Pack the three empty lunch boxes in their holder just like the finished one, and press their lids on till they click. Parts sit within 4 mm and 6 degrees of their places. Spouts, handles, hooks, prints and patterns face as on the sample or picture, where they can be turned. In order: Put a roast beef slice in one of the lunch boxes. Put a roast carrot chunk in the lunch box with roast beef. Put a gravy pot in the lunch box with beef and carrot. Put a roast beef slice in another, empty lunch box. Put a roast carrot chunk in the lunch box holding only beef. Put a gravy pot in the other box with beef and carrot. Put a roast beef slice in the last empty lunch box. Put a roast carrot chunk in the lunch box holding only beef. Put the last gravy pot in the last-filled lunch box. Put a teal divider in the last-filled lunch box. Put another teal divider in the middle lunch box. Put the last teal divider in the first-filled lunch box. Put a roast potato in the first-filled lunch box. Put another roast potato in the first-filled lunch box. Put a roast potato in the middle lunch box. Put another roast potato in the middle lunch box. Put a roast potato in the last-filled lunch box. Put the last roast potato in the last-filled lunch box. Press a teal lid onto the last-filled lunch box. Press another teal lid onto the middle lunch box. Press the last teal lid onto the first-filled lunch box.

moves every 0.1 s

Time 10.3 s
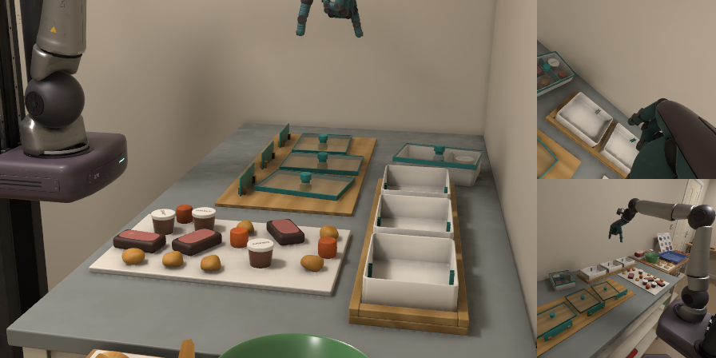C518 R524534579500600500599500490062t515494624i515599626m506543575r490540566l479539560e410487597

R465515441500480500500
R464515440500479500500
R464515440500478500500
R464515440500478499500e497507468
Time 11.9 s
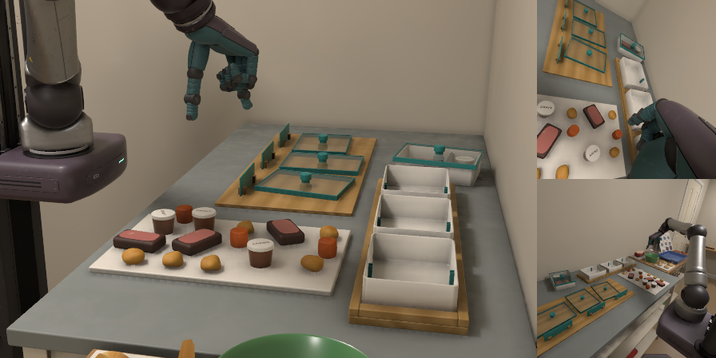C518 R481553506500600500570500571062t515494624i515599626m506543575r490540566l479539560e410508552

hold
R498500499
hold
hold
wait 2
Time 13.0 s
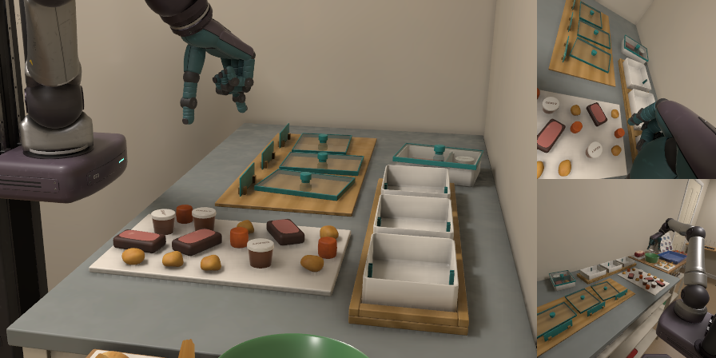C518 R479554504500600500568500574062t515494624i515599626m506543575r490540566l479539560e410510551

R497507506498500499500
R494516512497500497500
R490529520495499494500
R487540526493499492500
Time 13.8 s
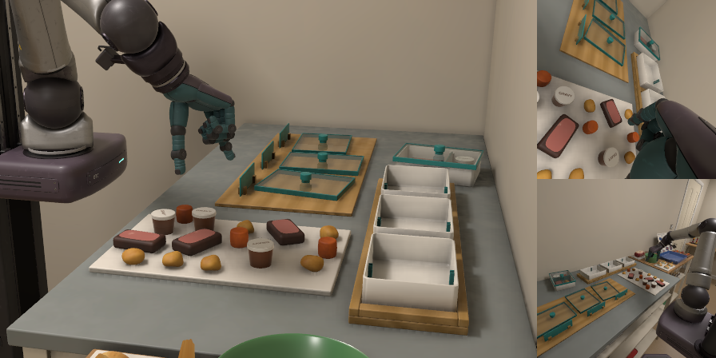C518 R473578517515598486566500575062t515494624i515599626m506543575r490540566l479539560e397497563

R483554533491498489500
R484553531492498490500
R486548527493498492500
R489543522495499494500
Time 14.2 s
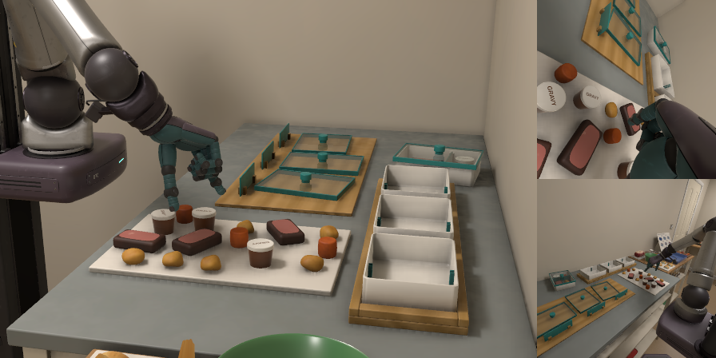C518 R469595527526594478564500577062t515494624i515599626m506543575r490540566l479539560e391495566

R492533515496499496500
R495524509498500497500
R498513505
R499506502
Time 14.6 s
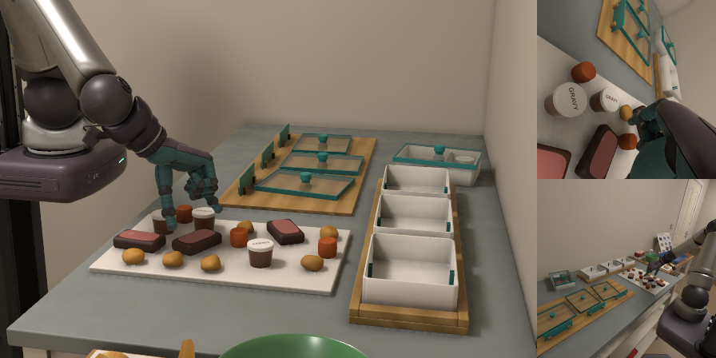C518 R468603529529592476564500577062t515494624i515599626m506543575r490540566l479539560e389497564

hold
hold
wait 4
R500500499
hold
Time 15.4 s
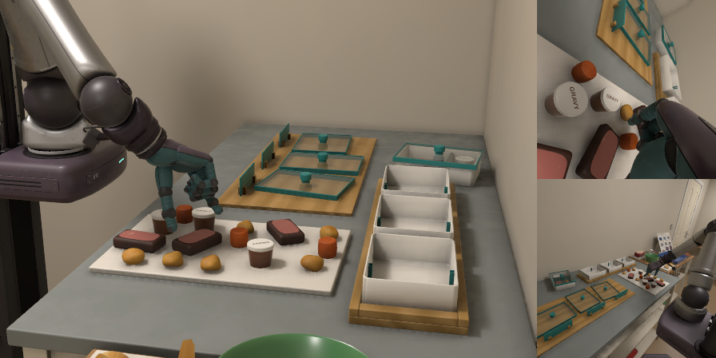C518 R468604529529592476564500577062t515494624i515599626m506543575r490540566l479539560e389497563

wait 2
R499499501
hold
R499500501
R499507501
R499514500
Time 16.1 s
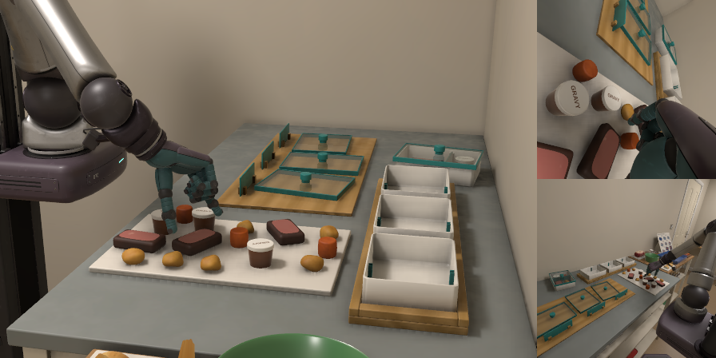C518 R468605529529592476564500577062t515494624i515599626m506543575r490540566l479539560e389497563

R499520500500499500500
R500521500t500506500i500497500
R500519501t500511500i500491500
R500514501i500491500
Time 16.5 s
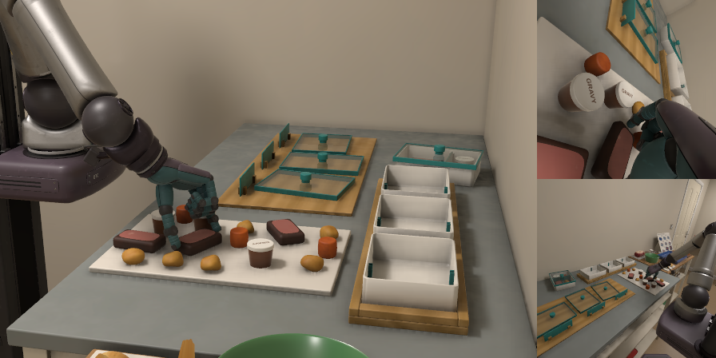C518 R468612529530592476563500577051t515502625i515593626m506543575r490540566l479539560e389501558

R499508501t500504500i500497499
R499504501i500501500m500500499
Rt500503501i500499501m500500497r500501498l500500498
Rt500506500i500496500r500500497
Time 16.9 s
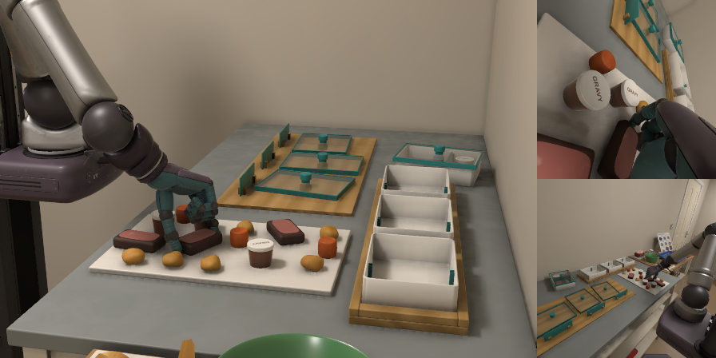C518 R468613529530592476563500578050t515504625i515593626m506544572r490540565l479539558e389502556

Ri500495500m500500497l500500497
Rm500500497r500500497
Rm500500497l500501498
hold
R500493501r499501498l500501499
R500483501t500505500i500495500m500500499
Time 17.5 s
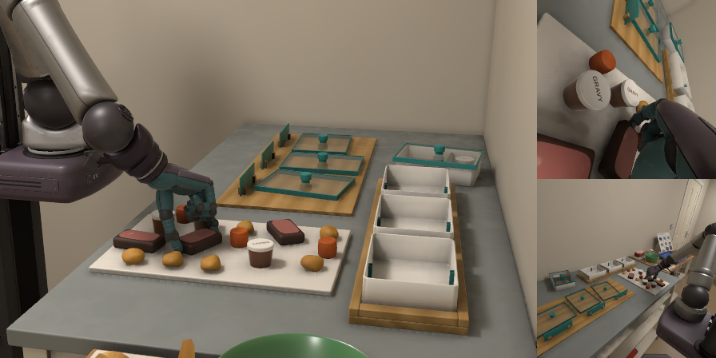C518 R468613529530592476563500578048t515505624i515592625m506544569r490540562l479540555e389502557

R502473502
R506466505
R516468510500498500500
R529475517500496500500
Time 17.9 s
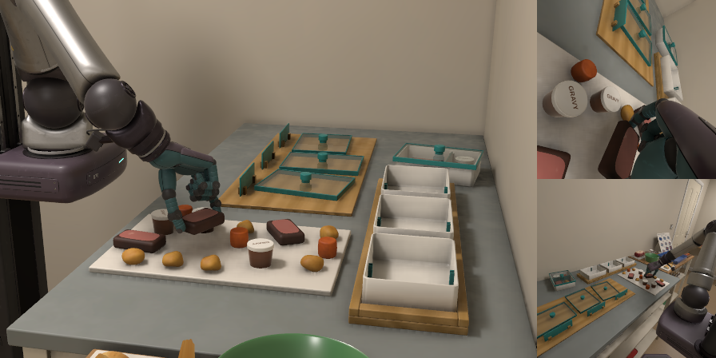C518 R469605530530592476563500578047t515505624i515591625m506544568r490541561l478540555e390497563

R542485525500494500500
R552491530500493500500
R557494533500493500500
R559495534500493500500t500506500i500494501
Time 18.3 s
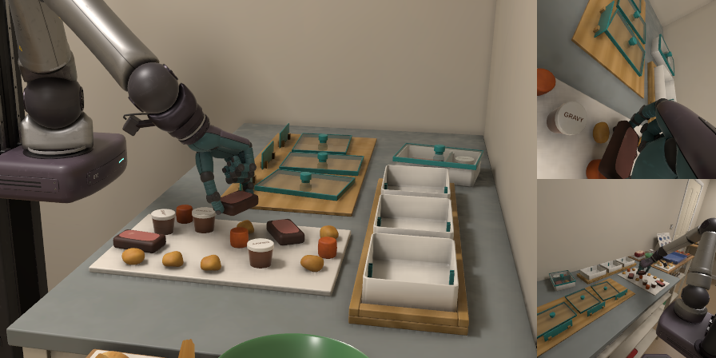C518 R486599539531593478557500582047t515506624i515591625m506544568r490541561l478540555e398497563

R559495535500493499500
R559496535500493499500
R559495535500492499500
R559495535499492499500
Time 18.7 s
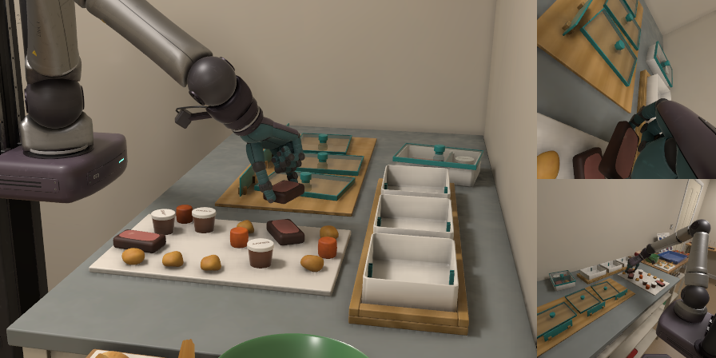C518 R506598550533593481550500587046t515506624i515590626m506544568r490541561l478540555e410501561

R559495535499492499500
R559496535500493500500
R559497535500493500500
R559497534500493500500
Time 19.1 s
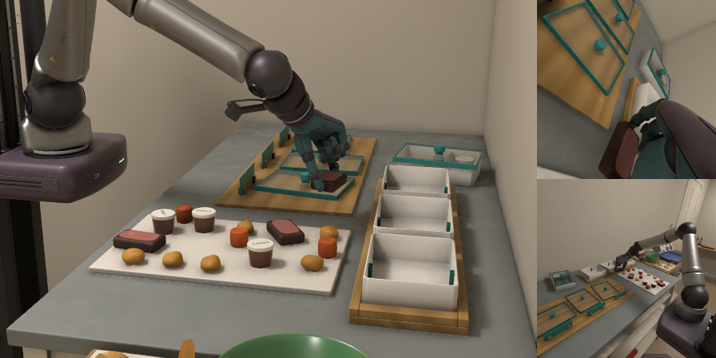C518 R527597562534593484542500591045t515507624i515590626m506544568r490541561l478540555e425507562

R559498534500492499500
R559498535500492499500
R559499535500492499500
R559499535500493499500
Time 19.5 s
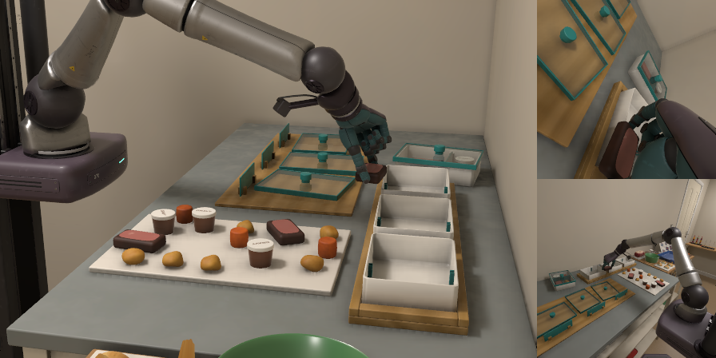C518 R547597573536593487533500594045t515507624i515590626m506544568r490541561l478540555e441516565

R558499534500493499500
R558499533500493500500
R553499531500493500500
R546500527500494499500
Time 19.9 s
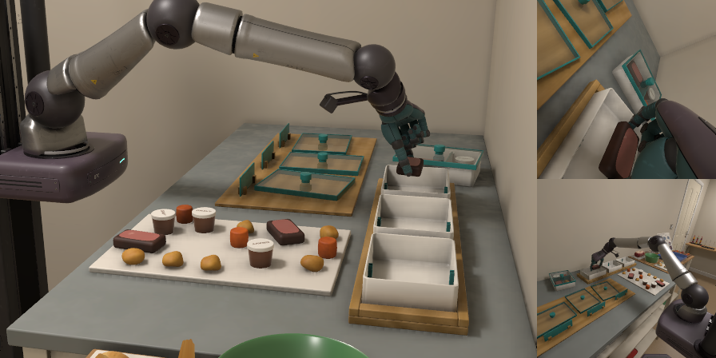C518 R567597585536593491525500597045t515507624i515589626m506544568r490541561l478540555e459531573

R533502520499496499500
R520506512
R510507506
hold
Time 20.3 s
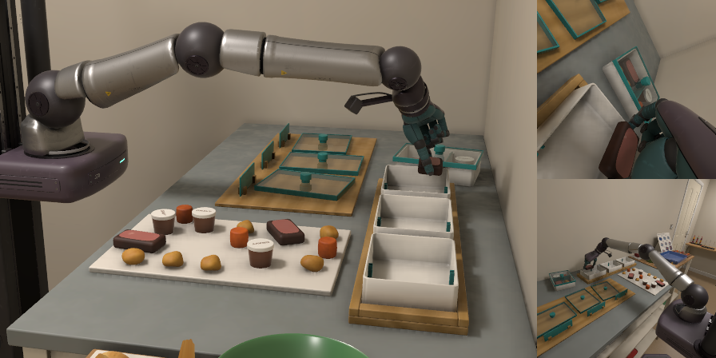C518 R576599590537593491521500598044t515507624i515589626m506544568r490541561l478540555e468543580

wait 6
R498498499
hold
hold
hold
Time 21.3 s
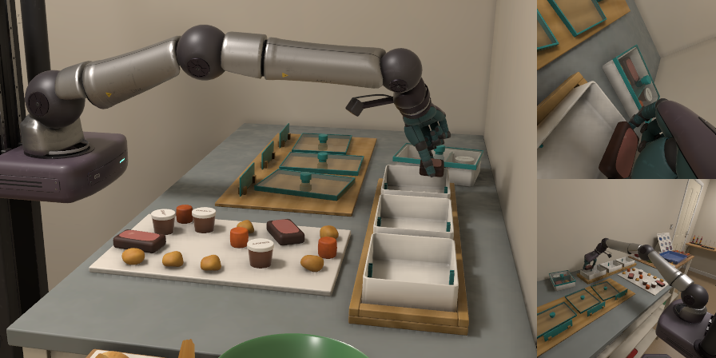C518 R577599590537592491522500598044t515507624i515589626m506544568r490541561l478540555e468544580

R499505499501499500500
R499512498
R498520498
R498524499
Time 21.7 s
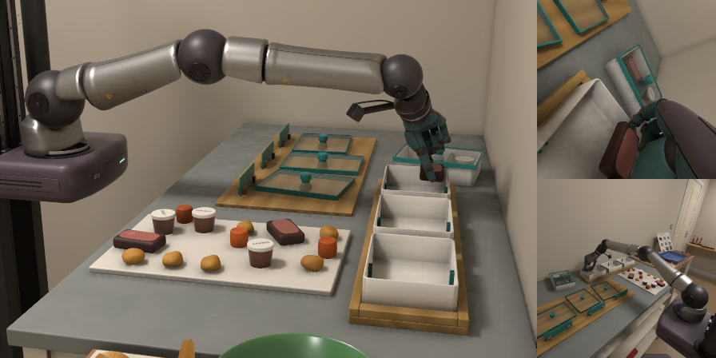C518 R577603589537593492521500598044t515507624i515589626m506544568r490541561l478540555e469546579

R498523500
R498520500
R498516500
R498512500t499503500i500497500
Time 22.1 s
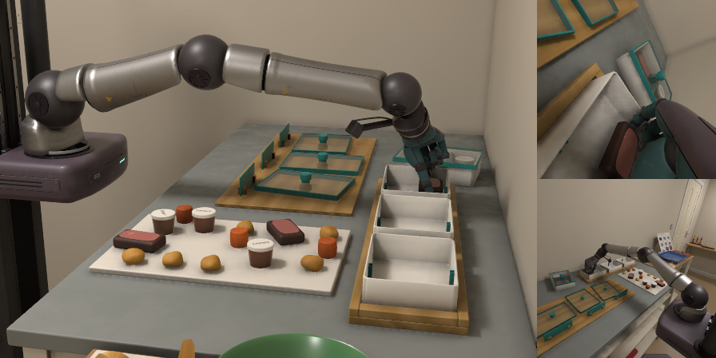C518 R577610589537593492521500598044t515507624i515589626m506544568r490541561l478540555e469548578

R499507500t500501500i500499500
Rt500499500i500501500
Rt500497500i500503500
Rt500495500i500505500
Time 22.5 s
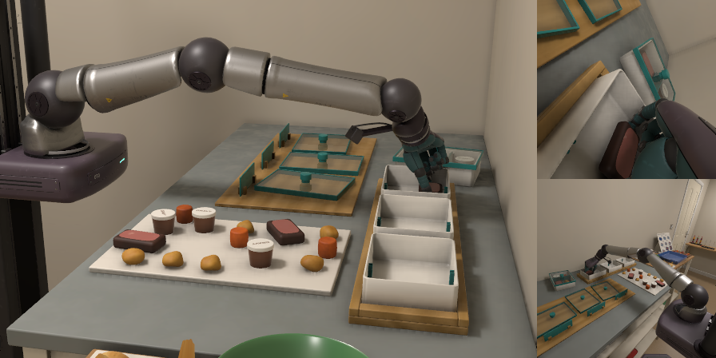C518 R577612589537593493521500598047t515506624i515591626m506544568r490541561l478540555e469549578

hold
Rt500494500i500501500m500500502r500500502l500500501
Rt500496500m500500504l500499502
Rm500500505r500499503l501498503
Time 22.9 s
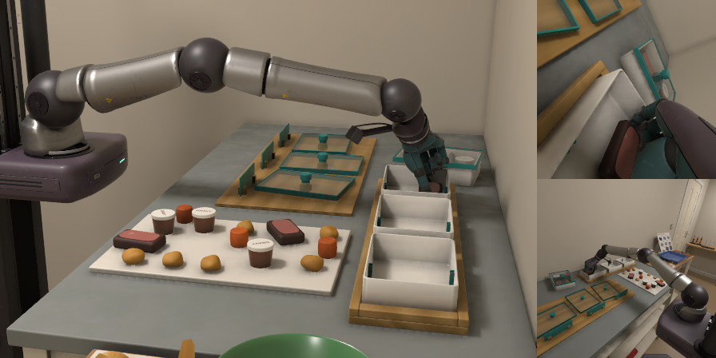C518 R577612589537593492521500598055t515499624i515594626m506543571r490541562l478540557e469549578

Ri500501500r500499503l501499503
Rm500500502r500500502
R498498500502500499500r500500502
R498497499505500498500
R498494498511500497500r500500501
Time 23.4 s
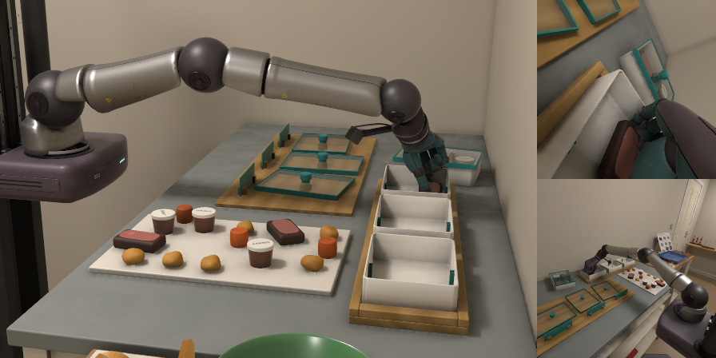C518 R577612590538592493521499598055t515499624i515595626m506543574r490540565l479539559e469549577

R498493498517500497500
R498492498521500496500
R498492498522500495500m500500501
R499491498523500495500
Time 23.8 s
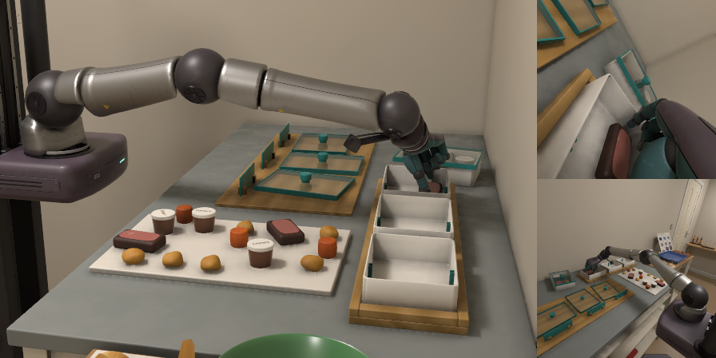C518 R577609590542590513520476595055t515499624i515595626m506543574r490540566l479539559e467554572

R498490499522500495500
R499483497516500497500
R498474496
R498468495
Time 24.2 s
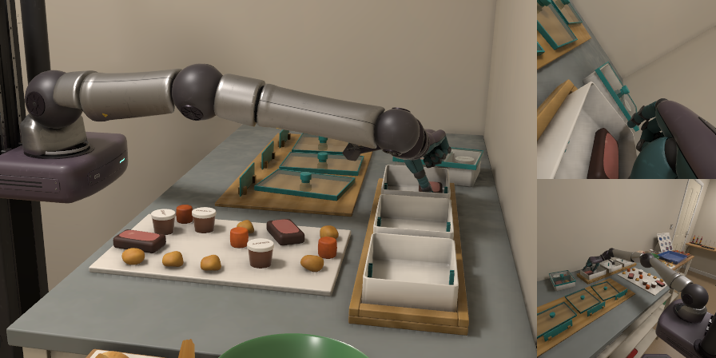C518 R577604589546584531519457588056t515498624i515595626m506543575r490540566l479539559e467560568

R497467495t500507500i500495500
R494471495499501501500t500513500i500489500
R489474493498502501500t500513500
R477480486495505503500t500512500i500490500
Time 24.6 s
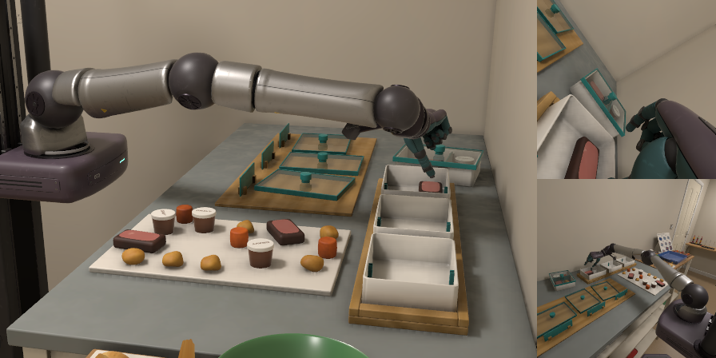C518 R576594588545584530520458588040t515509624i515586626m506543575r490540566l479539559e465553567

R464485478492507506500t500510500i500490500
R451492471490510509500t500502500i500498500m500500499e455434477
R443498467489512511500t501500500i500497500m500500499e451435484
R439502464489513512500t500502500i500496500m500501500e452439492
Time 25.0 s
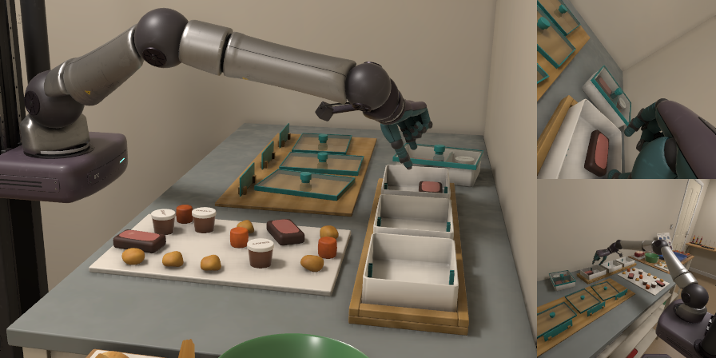C518 R562591579540590517532469589031t515516624i515579626m506543574r490540566l479539559e451533559

R438503463489514513500t500503500i501493499m500500499r500500499e454446499
R438502463490514514500i501497500m500500501r500501500
R439502463490515514500t500503500i500496500m500499500
R439503463491515515500t500501500i500501500m500500501r500500501
